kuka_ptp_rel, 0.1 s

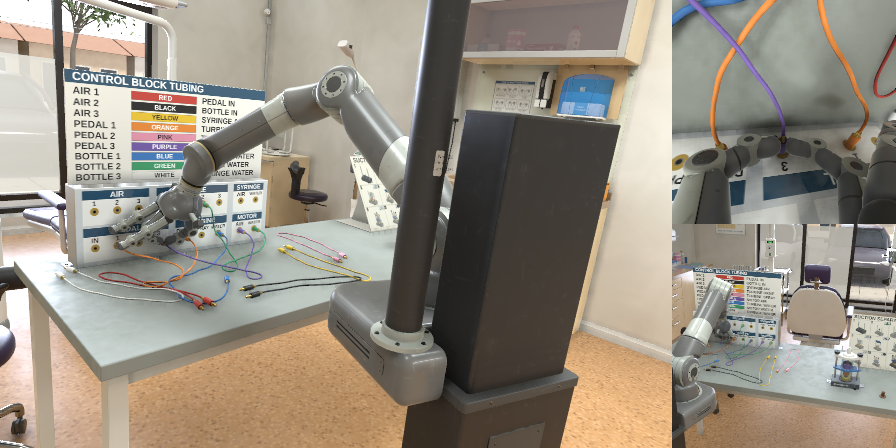R joints -9 49 31 80 -40 36 -70, 725 389 888, 35 30 -89, -35 92 17, 5, tips 0 -16 158, 30 124 157, 0 12 160, -30 125 156. Torso joints 692. Base. Camera -573 540 1283, 86 -44 -24, -43 -90 10

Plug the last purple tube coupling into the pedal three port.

PTP_REL {A1 0.00, A2 -0.05, A3 -0.01, A4 0.06, A5 0.01, A6 -0.03, A7 0.03}
GRIP(0.0)
